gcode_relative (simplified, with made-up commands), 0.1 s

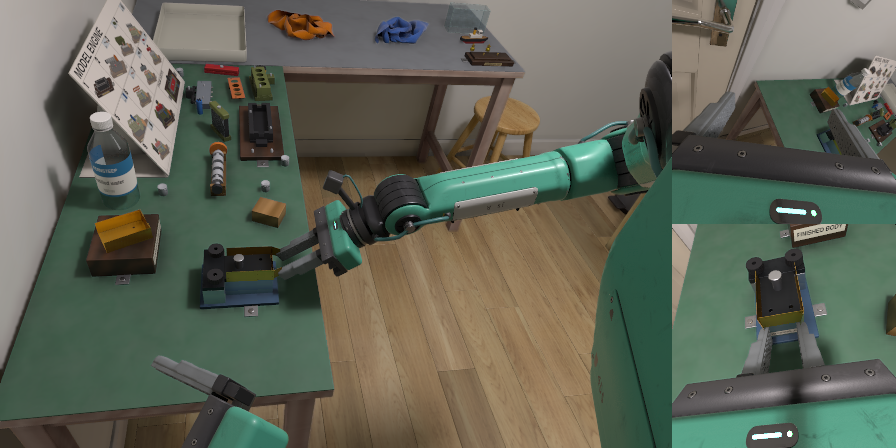R 459 -364 776, 76 30 -58, 37 -93 0, 30. L 470 28 984, 86 -31 -40, -17 -92 35, 110. Base. Camera 318 154 1379, 10 -72 -69, -97 -23 10

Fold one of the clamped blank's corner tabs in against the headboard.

T1 G91 G1 X-0.3 Y-0.2 Z0.0 A-0.1 B0.3 C0.0 S27.0
